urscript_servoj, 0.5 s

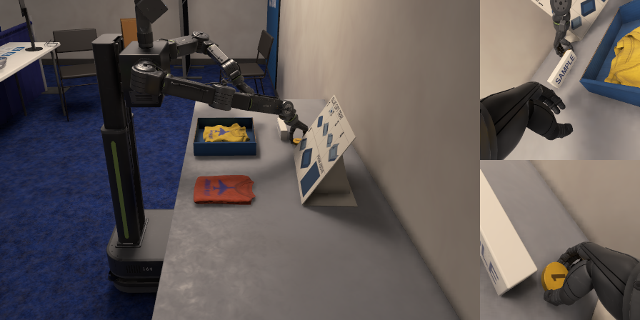R joints 79 9 -102 38 87 -37 11, 715 -71 12, -1 0 -100, 92 38 -1, 48, tips 13 9 104, 18 69 105, 3 70 105, -11 64 102, -23 66 91. L joints 93 61 -109 122 54 -47 49, 488 176 88, 1 0 -100, -89 45 -1, 26, tips 12 -20 105, 18 -59 105, 3 -58 105, -11 -59 102, -24 -60 92. Torso joints 682. Base. Camera 402 -1786 808, 3 89 -46, 100 -3 1
servoj([1.3716, 0.1574, -1.7740, 0.6554, 1.5159, -0.6379, 0.1914]) # right
rq_move(102) # right
set_thumb([0.013, 0.009, 0.104]) # right
set_index([0.018, 0.069, 0.105]) # right
set_middle([0.003, 0.070, 0.105]) # right
set_ring([-0.011, 0.064, 0.102]) # right
set_little([-0.023, 0.066, 0.091]) # right
servoj([1.6250, 1.0578, -1.9000, 2.1252, 0.9406, -0.8246, 0.8634]) # left
rq_move(172) # left
set_thumb([0.012, -0.020, 0.105]) # left
set_index([0.018, -0.059, 0.105]) # left
set_middle([0.003, -0.058, 0.105]) # left
set_ring([-0.011, -0.059, 0.102]) # left
set_little([-0.024, -0.060, 0.092]) # left
set_torso([0.682])
set_base([0.000, 0.000, 0.0000])

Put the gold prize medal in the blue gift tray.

servoj([1.4482, 0.2376, -1.8006, 0.8330, 1.4482, -0.6787, 0.3250]) # right
rq_move(148) # right
set_thumb([0.014, 0.028, 0.101]) # right
set_index([0.018, 0.057, 0.103]) # right
set_middle([0.003, 0.063, 0.104]) # right
set_ring([-0.011, 0.063, 0.102]) # right
servoj([1.6253, 1.0584, -1.8999, 2.1263, 0.9400, -0.8252, 0.8641]) # left
set_thumb([0.012, -0.019, 0.105]) # left
set_ring([-0.010, -0.060, 0.102]) # left
set_little([-0.023, -0.060, 0.092]) # left
set_base([0.000, 0.000, -0.0001])
